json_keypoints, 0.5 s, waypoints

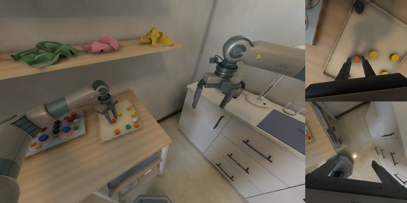R 515 -271 240, 0 0 -100, 0 -100 0, 128. L 596 284 28, 0 0 -100, 89 -46 0, 40. Base. Camera 140 1 585, 76 1 -65, 1 -100 0
{"right": {"points": [515.7, -271.3, 360.1, 515.5, -197.3, 240.1, 515.4, -345.3, 240.1]}, "left": {"points": [596.7, 283.8, 147.5, 622.6, 270.3, 27.4, 569.7, 297.6, 27.7]}, "base": [0.0, 0.0, 0.000]}

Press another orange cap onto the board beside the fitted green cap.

{"right": {"points": [515.9, -271.4, 360.0, 515.5, -197.5, 239.9, 515.5, -345.5, 240.1]}, "left": {"points": [596.4, 283.8, 140.4, 622.4, 270.3, 20.3, 569.5, 297.6, 20.5]}, "base": [0.0, -0.1, 0.000]}
